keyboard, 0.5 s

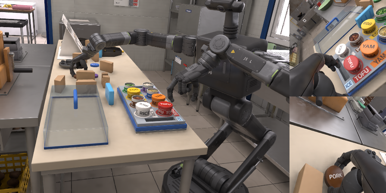R -332 441 1355, 0 100 0, -96 0 29, 50, tips 15 14 124, 24 79 125, 6 79 125, -10 40 64, -21 39 58. L 167 339 863, -1 100 0, 99 1 14, 67, tips 15 -5 124, 24 -87 125, 5 -87 126, -10 -40 60, -21 -39 54. Base. Camera 457, 3 37 93, 100 -8 0

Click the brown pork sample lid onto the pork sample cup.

R> r38 x16 thumb 1 7 -3 index 0 -7 -1 middle 0 -7 -2 ring 0 0 -3 little 0 1 -3 L> d25 r1 s15 x1 thumb 0 -2 0 index 0 1 0 middle 0 1 0 ring 0 0 3 little -1 0 3
